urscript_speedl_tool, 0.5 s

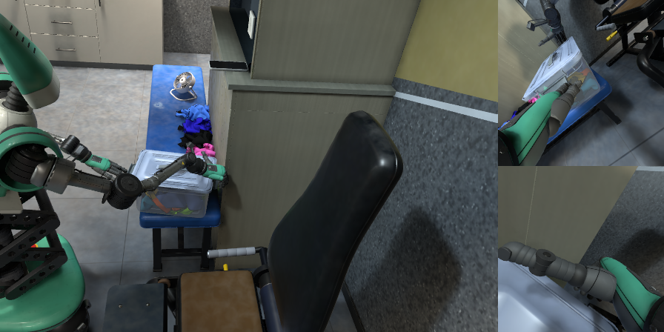R 3 1135 1409, 20 95 25, 96 -24 14, 33, tips 122 1 32, 21 49 123, 4 48 120, -11 46 115, -26 47 102. L -487 1200 1415, 13 99 1, -99 13 -5, 27, tips 57 -104 74, 27 -142 98, 4 -149 107, -18 -144 98, -39 -120 89. Base. Camera 1300, 7 59 80, 99 -11 0

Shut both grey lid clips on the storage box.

speedl(in_tool([-0.013, -0.017, 0.060, 0.00, 0.00, 0.00]), a=5) # right
rq_move(168) # right
set_thumb([0.000, 0.000, 0.000]) # right
set_index([0.000, 0.000, 0.000]) # right
set_middle([0.000, 0.000, 0.000]) # right
set_ring([0.000, 0.000, 0.000]) # right
set_little([0.000, 0.000, 0.000]) # right
speedl(in_tool([0.000, 0.017, -0.118, -0.70, 0.01, -0.01]), a=5) # left
rq_move(177) # left
set_thumb([-0.001, 0.001, 0.000]) # left
set_index([0.000, -0.004, -0.003]) # left
set_middle([0.002, -0.010, -0.012]) # left
set_ring([0.000, 0.000, 0.000]) # left
set_little([0.000, 0.000, 0.000]) # left
set_base([0.000, 0.000, 0.000])
